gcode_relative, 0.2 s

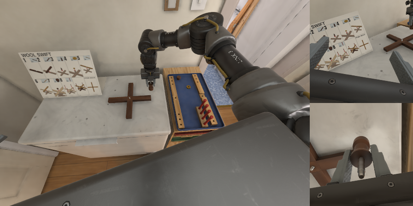R 600 -158 948, 0 0 -100, -25 -97 0, 33. L 410 479 1144, 77 -63 -8, -61 -68 -41, 110. Base. Head -19 57. Camera 117 -23 1487, 52 -18 -84, -32 -95 0

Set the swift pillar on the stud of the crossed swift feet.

T1 G91 G1 X-3.4 Y46.1 Z1.4 A0.5 B-0.1 C0.0 S0.3
